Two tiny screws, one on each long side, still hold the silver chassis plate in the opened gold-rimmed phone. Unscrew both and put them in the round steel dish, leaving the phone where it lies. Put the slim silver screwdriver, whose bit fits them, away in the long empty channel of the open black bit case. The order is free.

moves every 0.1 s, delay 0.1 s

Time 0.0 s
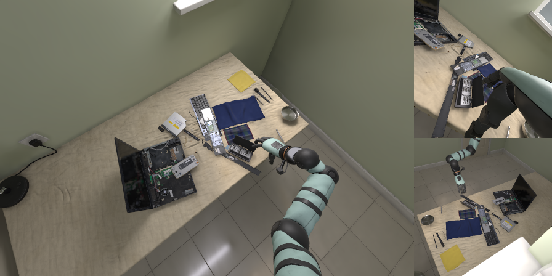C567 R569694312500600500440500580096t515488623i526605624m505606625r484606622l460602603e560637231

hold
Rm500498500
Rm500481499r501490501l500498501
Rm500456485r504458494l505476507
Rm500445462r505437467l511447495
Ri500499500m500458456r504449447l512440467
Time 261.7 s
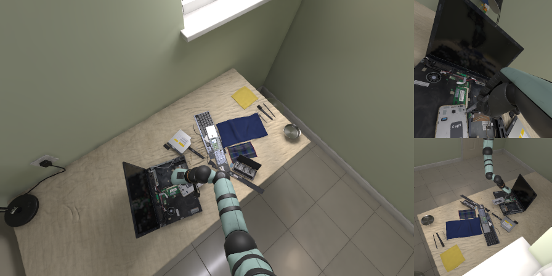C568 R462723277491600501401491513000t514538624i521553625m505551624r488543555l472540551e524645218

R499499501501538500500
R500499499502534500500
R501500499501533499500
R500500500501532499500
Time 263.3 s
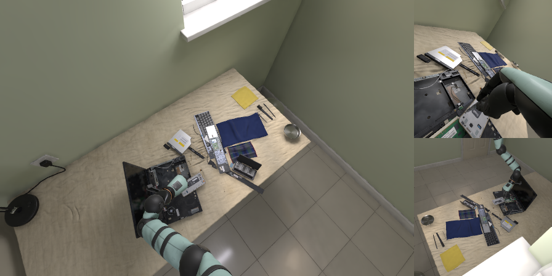C568 R463724277499600508572495569000t514538624i521553625m505551624r488543555l472540551e492639210

R503501499498517502500
R501501499499506500500t502513496i499490496m500495498
Rt502511496m500496498
Ri499491496m500497498
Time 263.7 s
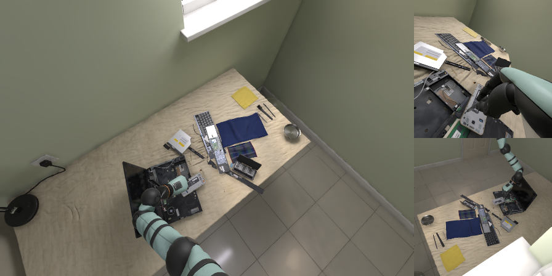C568 R464724277497600507586499551000t515538624i521553625m505551624r488543555l472540551e483633215

Rt501511496
hold
hold
R500500499
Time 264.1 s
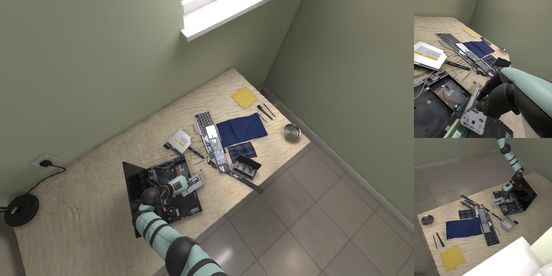C568 R464724277497600507586499552000t515538624i521553625m505551624r488543555l472540551e483633216

R499500499
hold
hold
R500501500
hold
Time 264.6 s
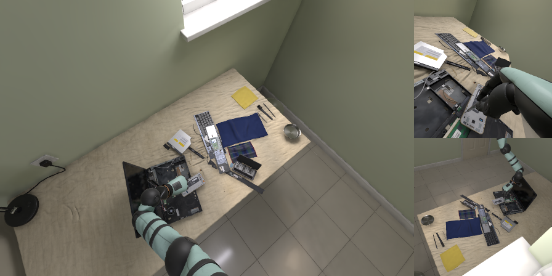C568 R463724277497600507586499552000t515538624i521553625m505551624r488543555l472540551e483633216

R500501500
hold
hold
hold
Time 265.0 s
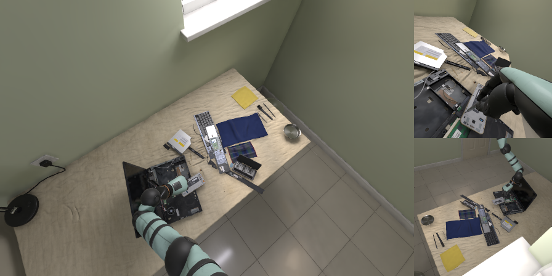C568 R463724277497600507586499552000t515538624i521553625m505551624r488543555l472540551e483633216

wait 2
R501501500
R501502500
Rt501512496
R500503499500499500500t501514495i499490496m500496498
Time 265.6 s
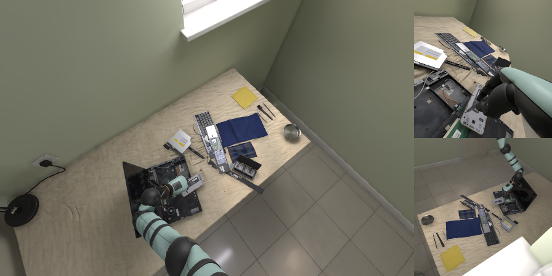C568 R464724277497600507586499552000t515538624i521553625m505551624r488543555l472540551e483633216

R499503499500493498500t502516495i499489496m500495498
R498502499500486496500t502516494i499488496
R497502499500478496500i499488495
R498503499501473496500m500494497
